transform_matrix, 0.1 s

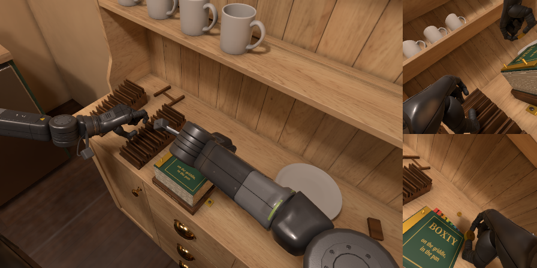R 482 -134 151, 0 -1 -100, 100 -8 0, 10, tips 17 30 106, 18 63 108, 7 45 63, -10 43 56, -22 42 51. L 506 135 111, 57 -30 -77, -67 37 -64, 20, tips 17 -23 106, 17 -71 108, 6 -43 74, -10 -40 66, -22 -39 60. Base. Camera 120 -296 726, 57 31 -76, 51 -86 3
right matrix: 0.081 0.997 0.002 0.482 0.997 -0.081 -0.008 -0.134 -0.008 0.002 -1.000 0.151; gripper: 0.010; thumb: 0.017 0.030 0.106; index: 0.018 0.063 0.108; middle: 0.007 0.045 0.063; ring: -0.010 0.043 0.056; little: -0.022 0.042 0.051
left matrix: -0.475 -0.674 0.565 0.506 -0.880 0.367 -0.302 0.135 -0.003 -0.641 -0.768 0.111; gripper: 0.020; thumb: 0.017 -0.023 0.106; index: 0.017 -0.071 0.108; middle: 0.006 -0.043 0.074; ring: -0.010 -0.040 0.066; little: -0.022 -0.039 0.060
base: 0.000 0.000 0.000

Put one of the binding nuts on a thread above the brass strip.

right matrix: -0.006 1.000 0.005 0.489 1.000 0.006 -0.001 -0.079 -0.001 0.005 -1.000 0.146; gripper: 0.000; thumb: 0.016 0.033 0.104; index: 0.019 0.056 0.105; ring: -0.010 0.042 0.056; little: -0.021 0.041 0.051
left matrix: -0.476 -0.674 0.565 0.506 -0.880 0.368 -0.302 0.136 -0.004 -0.641 -0.768 0.110; index: 0.016 -0.071 0.108; ring: -0.010 -0.041 0.066; little: -0.021 -0.039 0.059
